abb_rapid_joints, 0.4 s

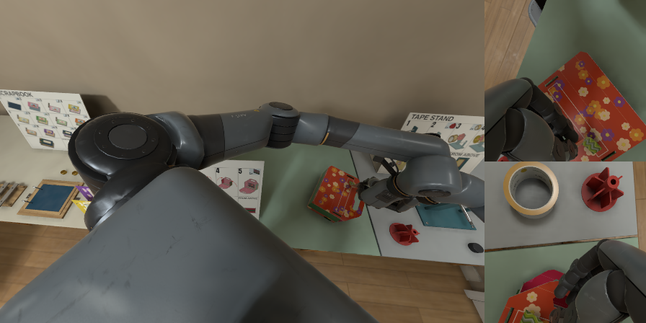R joints 53 60 -72 71 -85 62 -65, 589 -212 152, 11 74 -67, -10 -66 -74, 12, tips 17 32 124, 25 61 125, 6 61 124, -13 40 67. L joints 71 3 -63 59 -125 87 72, 531 -147 221, 72 9 -69, 68 7 73, 0, tips 17 -40 123, 24 -52 125, 6 -53 123, -14 -43 57. Torso joints 824. Base. Head 40 60. Camera 102 42 742, 38 32 -87, 64 -77 0
T_ROB_R: MoveAbsJ [53.4,60.2,-71.6,71.2,-85.1,62.5,-64.7], vmax, fine, tool0;
T_ROB_R: g_MoveTo 12.3;
T_ROB_R: Set_thumb [17.2,32.3,124.0];
T_ROB_R: Set_index [24.8,61.1,124.8];
T_ROB_R: Set_middle [5.6,61.3,124.4];
T_ROB_R: Set_ring [-13.1,40.3,66.7];
T_ROB_L: MoveAbsJ [70.6,3.2,-63.4,59.3,-125.0,86.9,71.8], vmax, fine, tool0;
T_ROB_L: g_MoveTo 0.0;
T_ROB_L: Set_thumb [16.6,-39.5,122.9];
T_ROB_L: Set_index [23.9,-52.0,124.6];
T_ROB_L: Set_middle [5.6,-53.3,123.3];
T_ROB_L: Set_ring [-13.6,-43.0,56.7];
Set_torso [824.4];
Set_base [0.0,0.0,0.0];
Set_head [40.0,60.1];

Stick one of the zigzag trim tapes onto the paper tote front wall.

T_ROB_R: g_MoveTo 12.6;
T_ROB_R: Set_thumb [17.3,32.0,124.1];
T_ROB_R: Set_index [24.7,61.3,124.8];
T_ROB_R: Set_middle [5.6,61.5,124.5];
T_ROB_R: Set_ring [-13.1,40.3,67.2];
T_ROB_L: MoveAbsJ [70.5,4.5,-71.9,68.7,-136.7,83.3,84.0], vmax, fine, tool0;
T_ROB_L: Set_thumb [17.6,-46.3,120.8];
T_ROB_L: Set_index [24.0,-47.8,123.1];
T_ROB_L: Set_middle [5.6,-51.5,122.3];
T_ROB_L: Set_ring [-13.5,-43.1,56.7];
Set_base [-0.1,0.0,0.0];
Set_head [39.9,60.1];
